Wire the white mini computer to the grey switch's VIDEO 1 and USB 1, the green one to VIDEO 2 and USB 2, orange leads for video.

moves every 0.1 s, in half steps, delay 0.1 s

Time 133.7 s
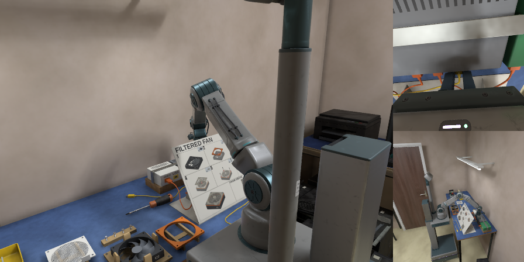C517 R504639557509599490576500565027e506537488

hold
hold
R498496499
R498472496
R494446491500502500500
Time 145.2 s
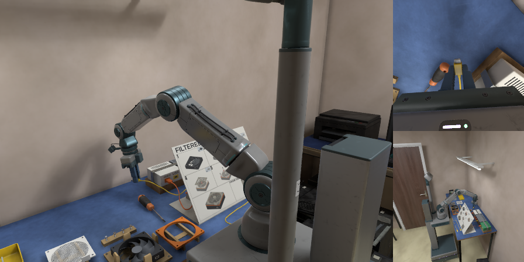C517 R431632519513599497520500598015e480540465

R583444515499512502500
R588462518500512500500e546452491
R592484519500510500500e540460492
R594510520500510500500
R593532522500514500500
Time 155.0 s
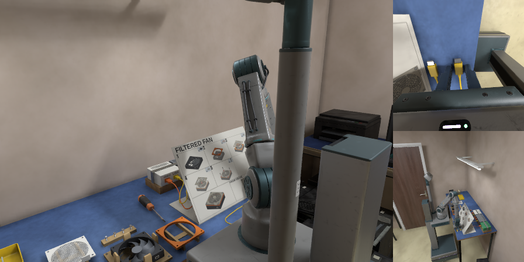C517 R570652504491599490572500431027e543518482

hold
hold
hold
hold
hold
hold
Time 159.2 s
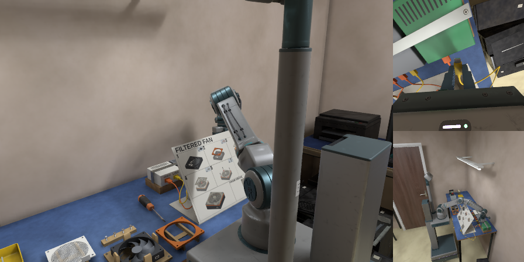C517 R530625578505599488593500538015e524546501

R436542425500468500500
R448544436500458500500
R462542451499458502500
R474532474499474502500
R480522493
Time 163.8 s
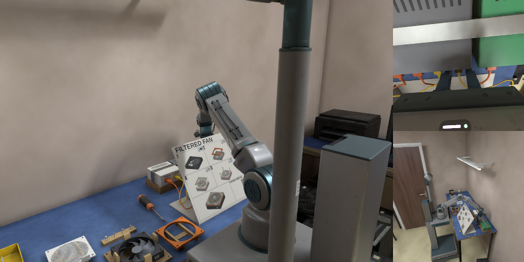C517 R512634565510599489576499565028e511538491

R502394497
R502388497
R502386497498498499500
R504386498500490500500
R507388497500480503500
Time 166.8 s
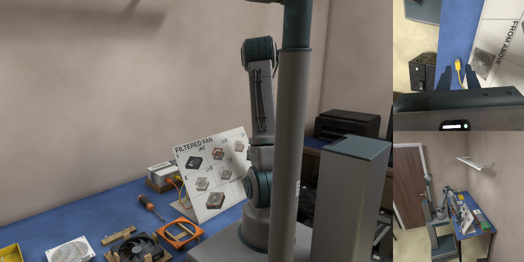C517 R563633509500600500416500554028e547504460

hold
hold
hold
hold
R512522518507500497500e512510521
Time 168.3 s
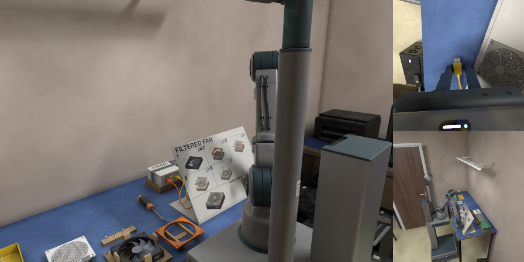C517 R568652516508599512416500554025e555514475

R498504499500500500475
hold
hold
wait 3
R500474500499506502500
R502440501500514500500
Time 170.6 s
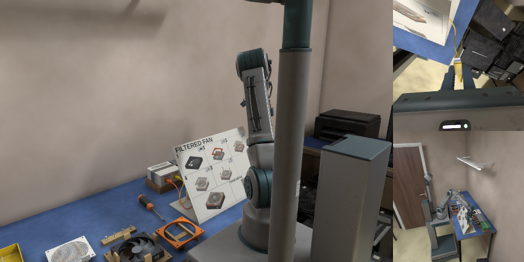C517 R576595557512599494539500592015e544516479

R469516598502530501500
R455530591501528498500
R445542581501528498500
R437550571502528501500
R435554564502528501500
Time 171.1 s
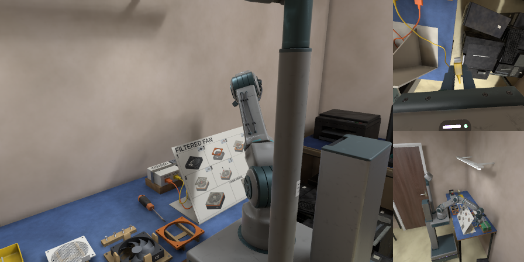C517 R563603580510599492562500578015e542537499

R431558559500526500500
R431562552500522500500
R432572533500516500500
R437578509502512501500
R446578476e448484487
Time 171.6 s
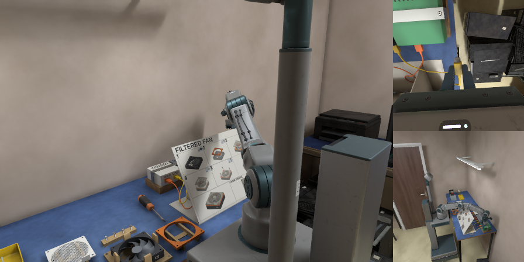C517 R546621590508599490575500566015e537557509

R458574453
R471566448
R480556456
R483540476
R483524493
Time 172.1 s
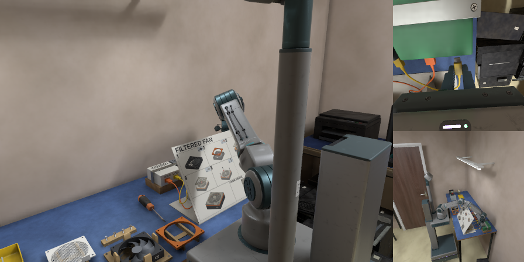C517 R538637580508599490576500565015e527549503

R488512499
R496504502
hold
hold
hold
R498500503500502500500
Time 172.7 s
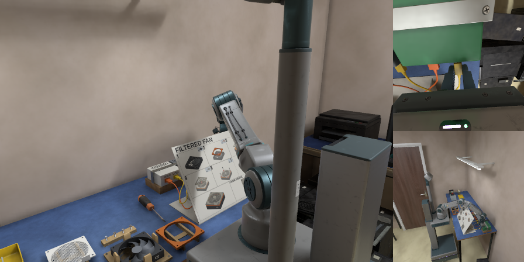C517 R536639580508599490576500565015e526550504

R494500508
R493500510501502498500
R494500508
R494500508
R492500511
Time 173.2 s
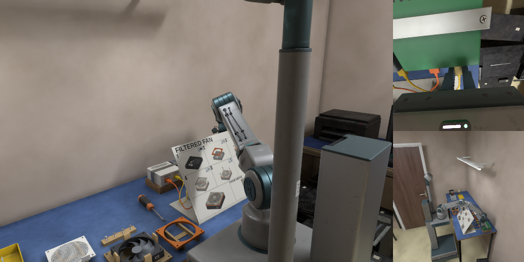C517 R535639582509599490577499564015e526553505

R487500515502500501500
R484500518505500503500
hold
R488500516
R488500516
hold
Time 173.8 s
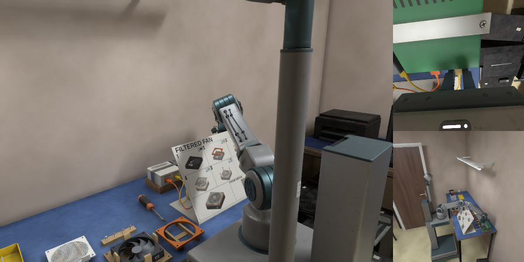C517 R534639583508599490577500564015e526554506

R487500515
R483500520
R480500525507500505500
R478500528
R478500528508500506500
R478500528
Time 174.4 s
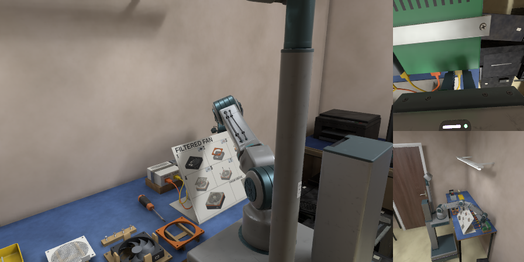C517 R534639583508599489577500564015e526556506

hold
hold
R479500527
R490500515506500502500
R500500500503500500500
R504500498
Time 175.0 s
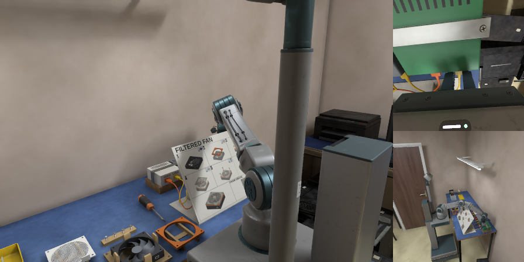C517 R534639583509599490577500564015e526555506

hold
hold
R501498498500500500513
hold
hold
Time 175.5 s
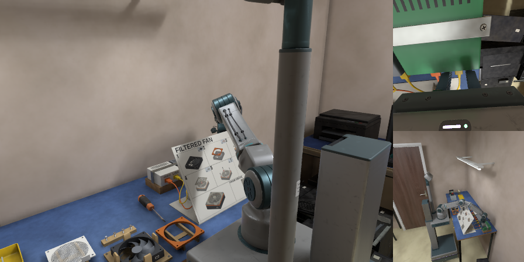C517 R534639583508599491577499564028e526553505

hold
R500496500
R500474500
R500446500
R495420497
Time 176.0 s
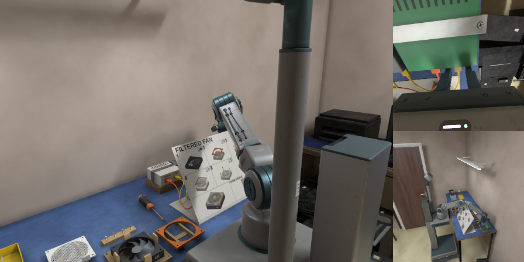C517 R534635583508599491577499564028e526552505

R490408490500500500540
R478406482499500502540
R466414471499498502540
R450428460500498500540
R437440450500500500530e463446449
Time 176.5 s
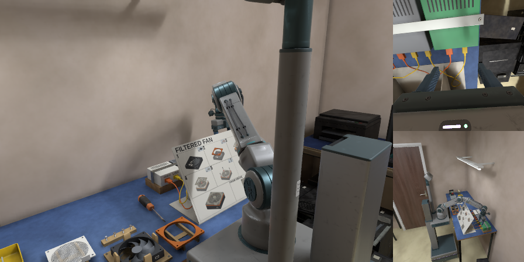C517 R527611577508599491576500564107e524538496

R431452446500500500500
R429460445
R428464442500498500500
R427464441
R432466447
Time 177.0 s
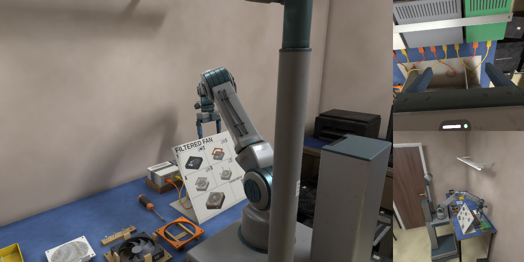C517 R508600562508599492576499565109e515525482

R442472454500500503500
R458480465
R472486478
R487494491
hold
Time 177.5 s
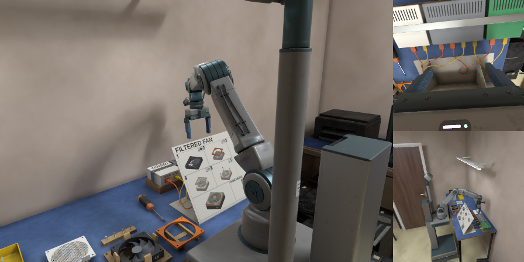C517 R498595554506600492576500565109e513521475

R500500500
hold
hold
hold
hold
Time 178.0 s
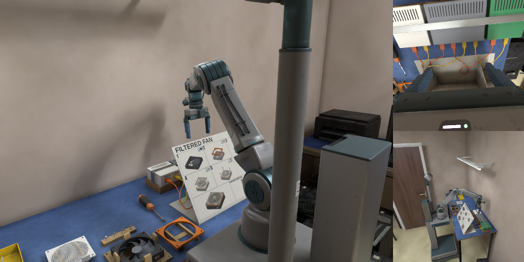C517 R498595554506599492576500565109e513521475

hold
hold
hold
hold
hold
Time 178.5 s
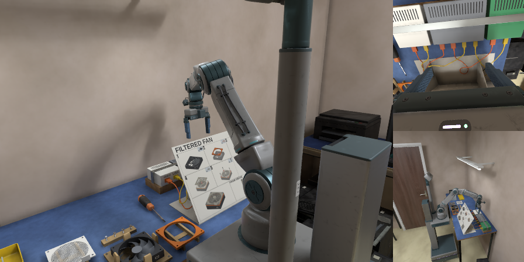C517 R498595554506599492576500565109e513521475

done
